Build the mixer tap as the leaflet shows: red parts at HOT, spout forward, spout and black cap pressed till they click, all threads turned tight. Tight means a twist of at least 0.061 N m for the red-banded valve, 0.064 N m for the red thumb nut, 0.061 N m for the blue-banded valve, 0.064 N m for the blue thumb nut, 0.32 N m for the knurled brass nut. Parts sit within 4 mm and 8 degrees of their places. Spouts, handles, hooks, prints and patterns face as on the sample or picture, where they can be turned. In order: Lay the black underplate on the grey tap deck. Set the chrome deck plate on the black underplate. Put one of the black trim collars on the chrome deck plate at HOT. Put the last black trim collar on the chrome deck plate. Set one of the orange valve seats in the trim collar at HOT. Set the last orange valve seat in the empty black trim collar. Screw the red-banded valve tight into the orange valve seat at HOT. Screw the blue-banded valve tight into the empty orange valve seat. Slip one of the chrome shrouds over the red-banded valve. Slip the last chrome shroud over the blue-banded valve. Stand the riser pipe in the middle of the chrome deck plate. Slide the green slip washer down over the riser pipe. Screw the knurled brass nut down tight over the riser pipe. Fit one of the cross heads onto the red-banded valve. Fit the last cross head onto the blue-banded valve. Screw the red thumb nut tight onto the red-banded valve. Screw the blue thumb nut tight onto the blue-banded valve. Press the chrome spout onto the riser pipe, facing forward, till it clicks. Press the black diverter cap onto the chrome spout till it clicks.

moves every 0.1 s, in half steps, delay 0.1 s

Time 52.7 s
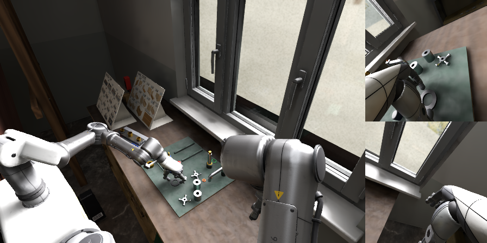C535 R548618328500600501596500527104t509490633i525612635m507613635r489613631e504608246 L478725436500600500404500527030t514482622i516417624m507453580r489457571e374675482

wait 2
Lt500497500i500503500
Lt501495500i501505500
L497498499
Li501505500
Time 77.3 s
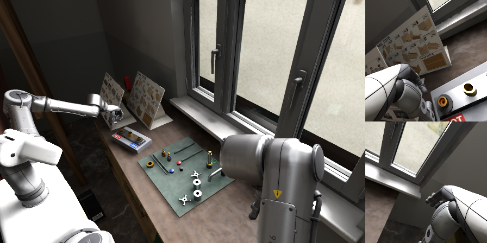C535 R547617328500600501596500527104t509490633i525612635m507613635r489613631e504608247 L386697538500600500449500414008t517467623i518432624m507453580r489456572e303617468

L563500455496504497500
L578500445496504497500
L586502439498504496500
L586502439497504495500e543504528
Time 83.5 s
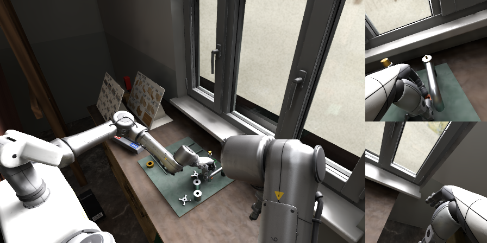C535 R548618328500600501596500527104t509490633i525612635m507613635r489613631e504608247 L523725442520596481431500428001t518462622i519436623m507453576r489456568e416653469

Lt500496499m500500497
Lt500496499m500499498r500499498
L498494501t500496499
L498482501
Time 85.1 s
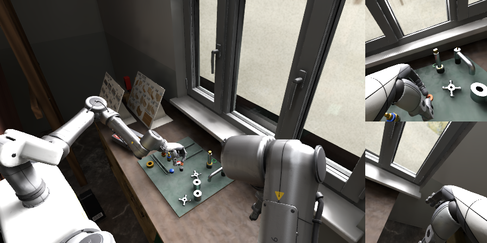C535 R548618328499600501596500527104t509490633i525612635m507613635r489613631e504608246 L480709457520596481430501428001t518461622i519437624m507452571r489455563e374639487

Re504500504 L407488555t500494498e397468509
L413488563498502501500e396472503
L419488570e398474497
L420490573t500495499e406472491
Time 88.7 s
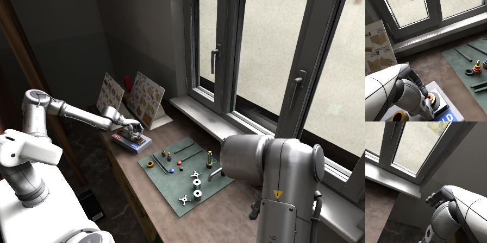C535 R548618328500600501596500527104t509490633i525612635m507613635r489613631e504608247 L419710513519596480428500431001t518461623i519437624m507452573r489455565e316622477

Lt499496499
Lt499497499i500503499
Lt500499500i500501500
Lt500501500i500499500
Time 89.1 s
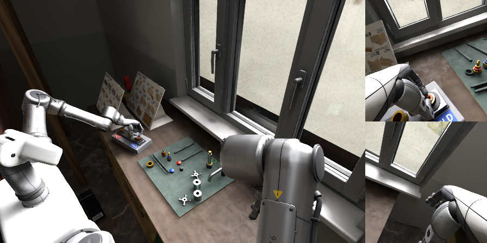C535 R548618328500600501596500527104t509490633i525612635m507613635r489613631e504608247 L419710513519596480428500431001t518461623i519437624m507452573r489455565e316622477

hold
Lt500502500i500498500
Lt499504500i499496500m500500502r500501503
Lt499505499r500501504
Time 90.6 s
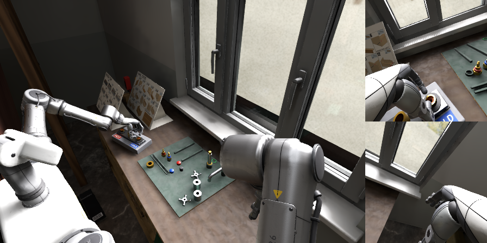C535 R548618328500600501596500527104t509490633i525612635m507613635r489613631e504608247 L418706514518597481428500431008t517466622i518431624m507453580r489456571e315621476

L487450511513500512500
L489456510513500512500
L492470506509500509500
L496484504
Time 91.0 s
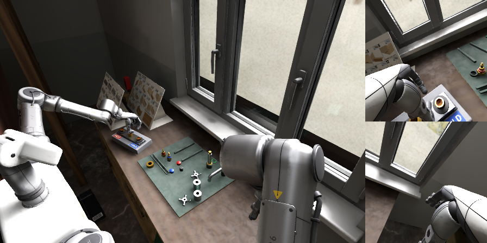C535 R548618328500600501596500527104t509490633i525612635m507613635r489613631e504608247 L416697516510599490428500431008t517466622i518431624m507453580r489456571e314617475

hold
L497498499
hold
hold
hold
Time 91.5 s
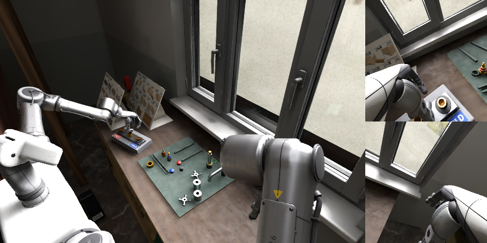C535 R548618328500600501596500527104t509490633i525612635m507613635r489613631e504608247 L416697516510599490428500431008t517466622i518431624m507453580r489456571e314617474

Lt500501501i500499501m500500501
Lt498508507i499489508m499499512
Lt495523512i501474512m498486535
Lt493536510i505467509m499455550
Lt494533504i504470502m499441540
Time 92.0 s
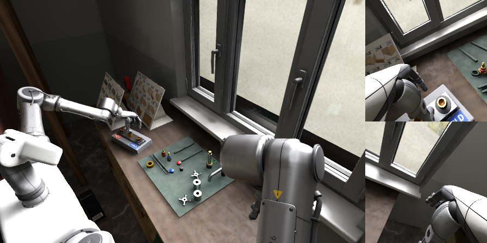C535 R548618328500600501596500527104t509490633i525612635m507613635r489613631e504608247 L416697516510599490428500431066t511495635i521400636m505426627r489456571e314617474

Li506486500m502455518
Lt499510498i504492499m502474502
hold
hold
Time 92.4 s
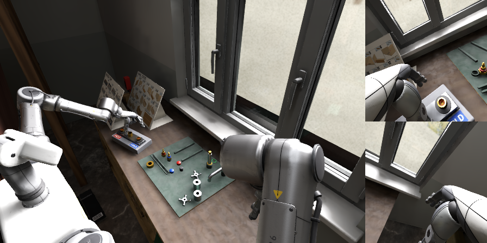C535 R548618328500600501596500527104t509490633i525612635m507613635r489613631e504608247 L416697516510599490428500431104t509510633i525389635m507388635r489456571e314617474

L520502486503510501500t501496500i500502500m500506500
L542504472504518503500t501492501i500505500m500511501e538498519
L564506462504526504500t502490501i500507500m500513501e553496525
L578508454506532504500t502490500i501505498m500511500e563502529
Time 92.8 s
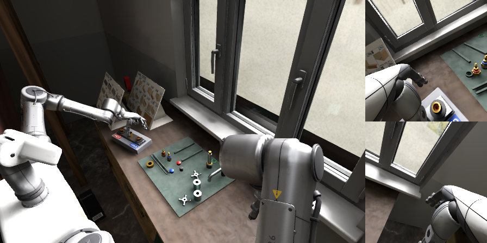C535 R548617328500600501596500527104t509490633i525612635m507613635r489613631e504608246 L424698512507599491420500440089t510502634i525397637m507398636r489456571e320617478

L582510450506534504500t502490500m500511500e570504528
L581510448506534504500t502490500i500504499m500511500e573504526
L580508449508536503500t502490500i500506500m500511500e579504523
L580508449507536501500t502489500i500509500m500511499e577504520
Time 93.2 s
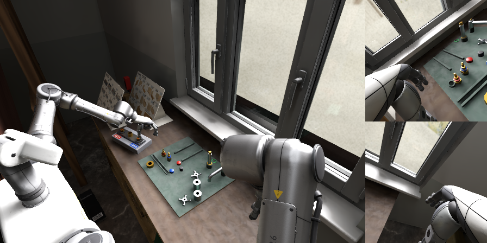C535 R548618328500600501596500527104t509490633i525612635m507613635r489613631e504608246 L444701500501600496406500467062t512488634i525405635m507414636r489456571e336617483

L580510449507534501500t502490500i500510500m500511500e580504516
L573510454507530501500t502490500i500511500m500505500e578504513
L553516467504522500500t501492500i500511500m500504500e558508509
L529522481502514499500t500498500i500510500e537514506
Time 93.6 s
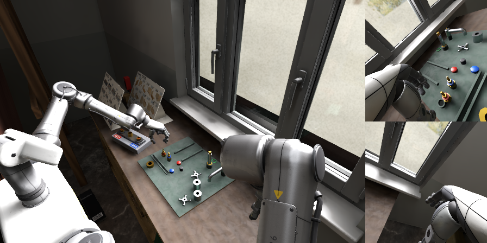C535 R548618328500600501596500527104t509490633i525612635m507613635r489613631e504608246 L458704492499600500401499485042t514477634i526417635m507422635r489456571e351618486

L509518491t500498500i500505500e518514504
Lt499500500i500501500m500501500e505506502
L497498499t500495499i500501499m500503499r500500499
Lt500499500i500502500m500499500r500500501
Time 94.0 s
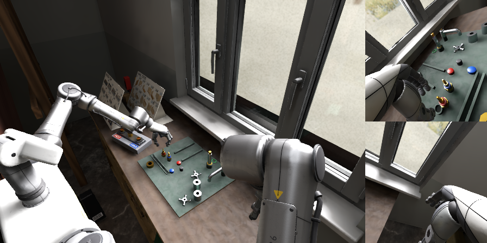C535 R548618328500600501596500527104t509490633i525612635m507613635r489613631e504608246 L459706491500600500401500488036t514476634i526422635m507424635r489456571e353620486

L499500498t500497500m500501500r500501500
L498512487t500502500i500498500m500499500r500500501
L500526478t500501500i500501500m500499500
L500534478i500501500
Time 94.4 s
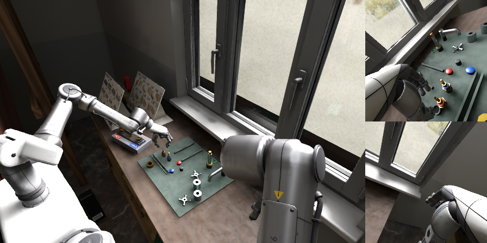C535 R548618328500600501596500527104t509490633i525612635m507613635r489613631e504608246 L460709488500600500401500488036t514475634i526422635m507424635r489456571e353623487

L500536482i500501500
L499534489
L497532495
L496532497
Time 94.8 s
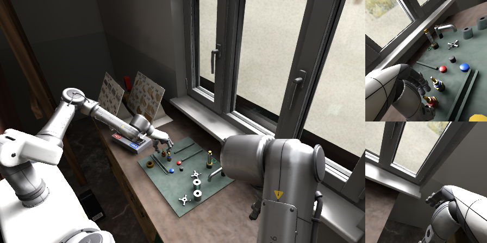C535 R548618328500600501596500527104t509490633i525612635m507613635r489613631e504608246 L460717486500600500401500488036t514475634i526423635m507423635r489456572e354629488

L497528499
L498514501
hold
hold
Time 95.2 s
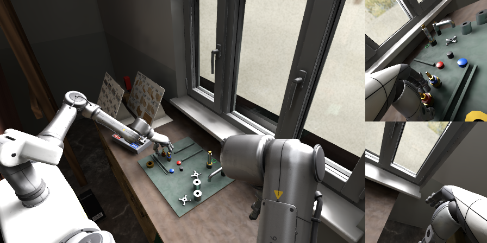C535 R548618328500600501596500527104t509490633i525612635m507613635r489613631e504608246 L460721486500600500401500488036t514475634i526423635m507423635r489456572e355632488

hold
L497500499
Lt500499500i500501500m500501500
Lt501496500i500504500m500504500
hold
Lt501496500i500504500m500504500
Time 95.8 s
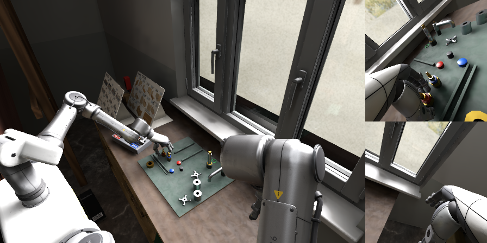C535 R548618328500600501596500527104t509490633i525612635m507613635r489613631e504608246 L460721486500600500401500488031t515473634i526426635m507425635r489456572e355633488

Lt500497500i500504500m500504500
Lt500497500i500504500m500504500
Lt500497500i500504500m500504500
Lt500497500i500504500m500504500
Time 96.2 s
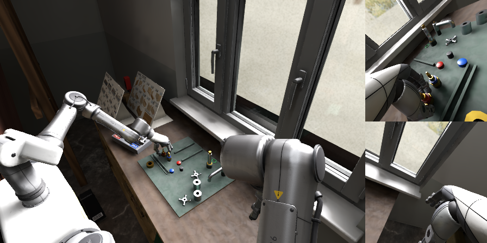C535 R548618328500600501596500527104t509490633i525612635m507613635r489613631e504608246 L460721486500600500401500488023t515469634i526431635m507430635r489456572e355633488

Lt500497500i500504500m500505500
Lt500501500i500499500m500501500
Lt500495499i500501499m500501499r500500499
Lt501489497i499504499m500503498r500500497
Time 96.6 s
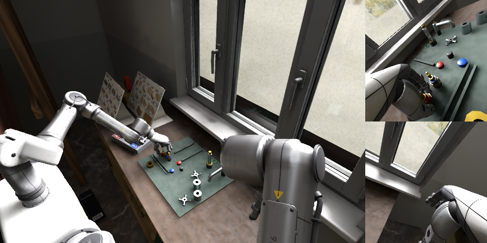C535 R548618328500600501596500527104t509490633i525612635m507613635r489613631e504608246 L460721486500600500401500488021t515470634i526432635m507433636r489456572e355633488

Lt501485496i499507498m500506497
Lt501487496r500500497
Lt501487497i499507498m500506498r500500497
Lt501488497r500500497
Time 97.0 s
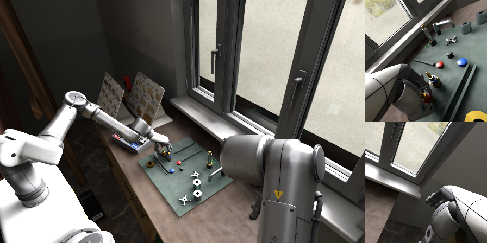C535 R548618328500600501596500527104t509490633i525612635m507613635r489613631e504608246 L460721486500600500401500488017t516467634i526433635m507433635r489456568e355633488

Lt501488497r500500497
L499496498t501487496r500499497
L499486498t501487496r500499497
L497474499t501488497r500499497
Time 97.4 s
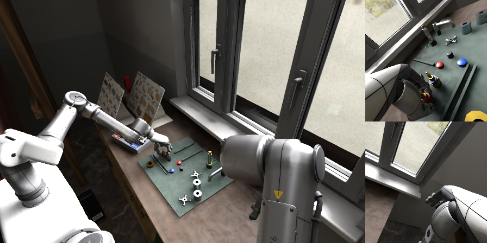C535 R548618328500600501596500527104t509490633i525612635m507613635r489613631e504608246 L460721486500600500401500488017t516467634i526433635m507433635r489456564e354632488

L496458502502498499500t501488497r500499497e500464496
L491444504502496499500t501488497e490456494
L469434513500490500500t501488497r500499499
L442436527500484500500t501488497
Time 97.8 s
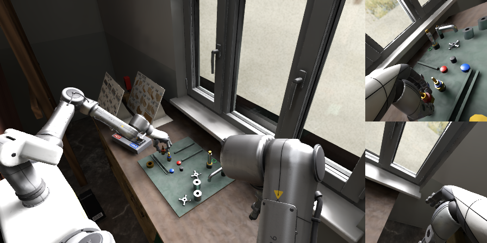C535 R548618328500600501596500527104t509490633i525612635m507613635r489613631e504608246 L459711487500600501401500486017t516467634i526433635m507433635r489454561e350624487

L419456536500476500500t501488496
L406478540498472501500t501488496
L402488545498470501500t501488496
L404488546500470500500t500488497
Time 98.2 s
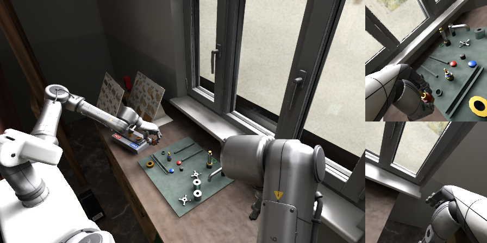C535 R548618328500600501596500527104t509490633i525612635m507613635r489613631e504608246 L438703496501600500407501464017t516467634i526433635m507433635r489454561e331620483

L407488551500470500500t500488497
L411488555500470500500t500488497e441486471
L415488563499468503500t500488497
L419486567499470503500t500488497i499507498
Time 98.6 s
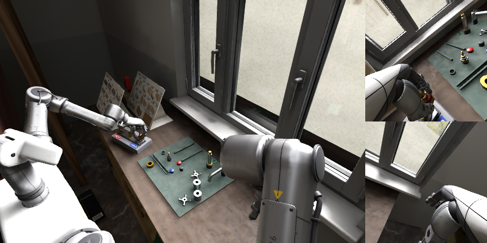C535 R547618328500600501596500527104t509490633i525612635m507613635r489613631e504608246 L419700509500600500417500444017t516467634i526433635m507433635r489454561e316618476

L421486571500470500500t500488497
L422486572500470500500t500487496
L423488574501470502500t500487496
L425488573501470502500t500487496
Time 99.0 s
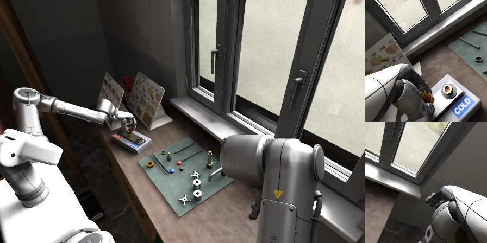C535 R547618328500600501596500527104t509490633i525612635m507613635r489613631e504608246 L402698525500600499432500426017t516467634i526433635m507433635r489454561e308617471

L428498567503472501500t500488497
L438510555503476501500t500488497
L460526536500484500500t500488497
L484534513500492500500t500488496
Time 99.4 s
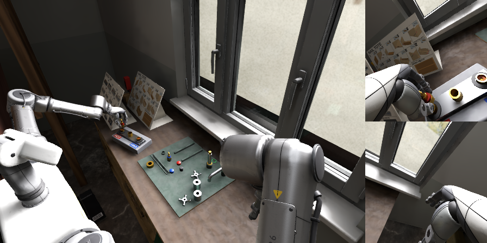C535 R547617328500600501596500527104t509490633i525612635m507613635r489613631e504608246 L389700537501600499446500416017t516467634i526433635m507433635r489454561e305618470

L496524500t500488496
L499506498t500488496
Lt500488497
Lt500488497
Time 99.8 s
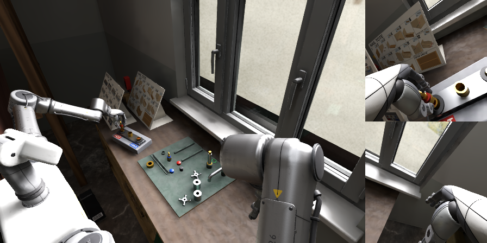C535 R548618328500600501596500527104t509490633i525612635m507613635r489613631e504608246 L388704537500600499447500415017t516467634i526433635m507433635r489454561e306619470

Lt500488497
Lt500488497
L499500498t500488496
L499504498501500497500t500488496
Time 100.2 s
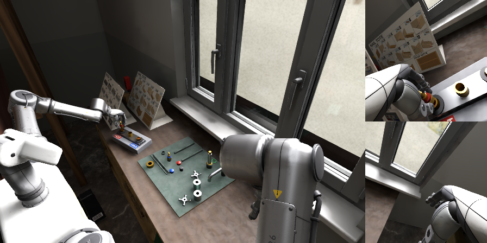C535 R548618328500600501596500527104t509490633i525612635m507613635r489613631e504608246 L388704537500600500447500415017t516467634i526433635m507433635r489454561e306619470

L497508499t500488496
L497508499t500488497
L499508498t500488497
L499506498t500488497i498508498
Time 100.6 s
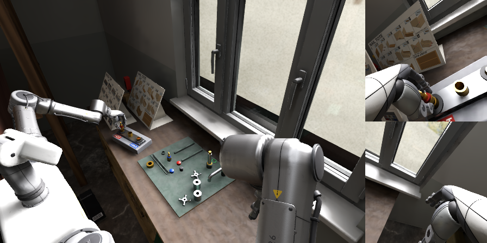C535 R547618328500600501596500527104t509490633i525612635m507613635r489613631e504608246 L388706537501600500447500415017t516467634i526433635m507434635r489454561e306620471

L499502498t501487496i499506498
L499502498t501486496
Lt501486496i499506498
Lt501487496
Lt501487496
L499502498500502500500t501487496
L499500498500512500500t501488497
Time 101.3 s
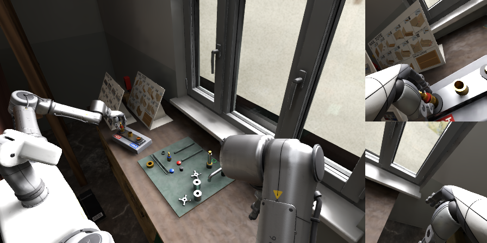C535 R548618328500600501596500527104t509490633i525612635m507613635r489613631e504608247 L388706537501600500447501415017t516467634i526433635m507434634r489454561e306620471

L499496498501524502500t501488497i499505499m500503499
L501496497501538502500t501489497e507488501
L499498498501548502500t501489497
L499498498501554502500t501489497
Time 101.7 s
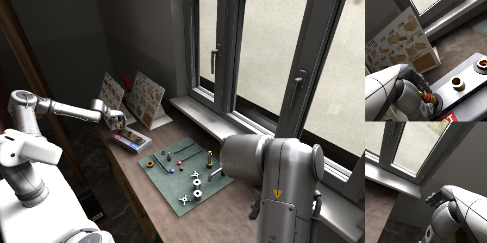C535 R547618328500600501596500527104t509490633i525612635m507613635r489613631e504608247 L388706537500600500426501432017t516467634i526433635m507434635r489454561e307618470

L497498499499554503500t501489497
L500498500498554501500t501490497
L499498498500556500500t500490497e518520518
L501498497500560500500t501490497e517536521
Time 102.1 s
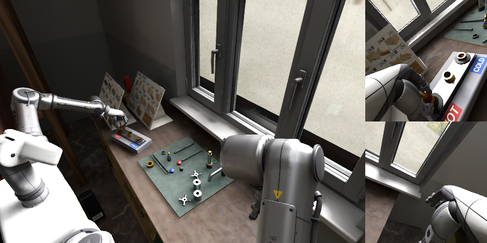C535 R548618328500600501596500527104t509490633i525612635m507613635r489613631e504608246 L388706538500600501405500467017t516468634i526433635m507434635r489454561e310618473

L499498498498572501500t501489497
L499498498498586501500t501489497
L501498497500594500500t500489497
L500498496500596500500t500489497
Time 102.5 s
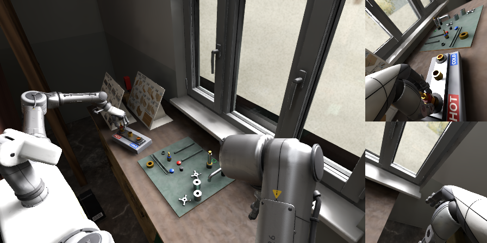C535 R547617328500600501596500527104t509490633i525612635m507613635r489613631e504608246 L389706538500600501402500519017t516467634i526433635m507434635r489454561e319627480

L500498496499594503500t501489497
L500498496499594503500t501489497e605540539
L500498496499594503500t501489497
L498498496500588504500t501489497
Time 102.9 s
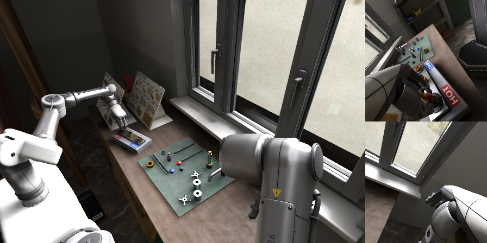C535 R547617329500600500596500527104t509490633i525612635m507613635r489613631e504608246 L389706537502600501438501578017t516467634i526433635m507434635r489454561e338635487

L498496496500556504500t501489497
Lt500489497
Lt500489497
Lt500489497
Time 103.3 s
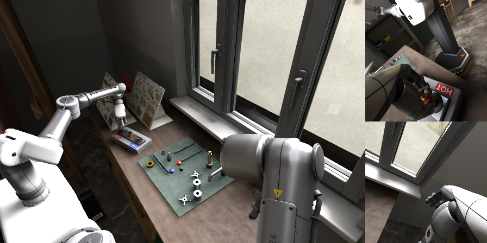C535 R548618328500600500596500527104t509490633i525612635m507613635r489613631e504608246 L389706537501600500467500594017t516467634i526433635m507435635r489454561e346638488

L498498496t500492498i499504499m500502499
L498498496501504502500t500497500i500501500m500501500
L498498496501506502500t500501500i500499500m500499500
L498498496500504500500
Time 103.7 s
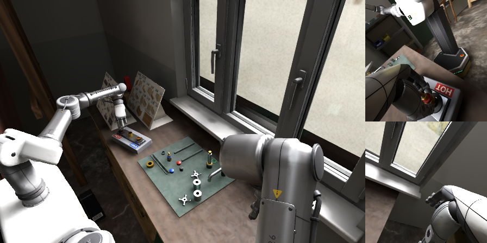C535 R548617328500600501596500527104t509490633i525612635m507613635r489613631e504607246 L389706537500600500469500595018t515468634i526433636m507435635r489454561e346638488

L498498496500498500500i500499500m500499500
L499498498500480500500t500500499i500499500m500498500
L497498499500458500500t500502500i500497500m500496500e470486493
L496498497500432500500t499506500i500492500m500492500r500501503
